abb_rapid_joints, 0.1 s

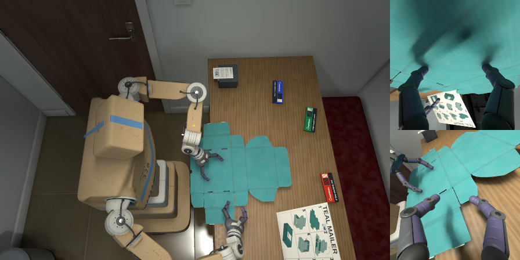R joints 70 44 -83 67 -42 37 150, 498 -187 77, 15 84 -52, 89 -34 -29, 59, tips 0 -39 146, 0 37 146. L joints 89 4 -118 107 -48 -46 54, 406 16 20, 53 -29 -80, 60 79 11, 110, tips 0 64 146, 0 -63 147. Torso joints 464. Base. Camera 337 -391 1501, -2 39 -92, 100 -1 -3
T_ROB_R: MoveAbsJ [69.5,43.6,-83.1,67.3,-41.5,37.4,150.4], vmax, fine, tool0;
T_ROB_R: g_MoveTo 58.8;
T_ROB_R: Set_thumb [0.0,-38.5,145.8];
T_ROB_R: Set_index [0.0,36.8,146.0];
T_ROB_L: MoveAbsJ [88.7,4.2,-118.2,107.0,-48.2,-45.9,54.2], vmax, fine, tool0;
T_ROB_L: g_MoveTo 110.2;
T_ROB_L: Set_thumb [0.0,63.6,146.4];
T_ROB_L: Set_index [0.0,-63.2,146.7];
Set_torso [464.4];
Set_base [0.0,0.0,0.0];

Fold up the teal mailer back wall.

T_ROB_R: MoveAbsJ [67.4,34.7,-88.6,44.3,-37.5,56.7,146.3], vmax, fine, tool0;
T_ROB_R: g_MoveTo 52.9;
T_ROB_R: Set_thumb [0.0,-33.0,145.3];
T_ROB_R: Set_index [0.0,29.5,145.1];
T_ROB_L: MoveAbsJ [87.7,-2.3,-117.5,105.1,-60.6,-49.3,63.8], vmax, fine, tool0;
T_ROB_L: g_MoveTo 109.1;
T_ROB_L: Set_thumb [0.0,63.3,146.5];
T_ROB_L: Set_index [0.0,-62.3,146.7];
Set_torso [463.5];
Set_base [0.2,-0.1,0.0];
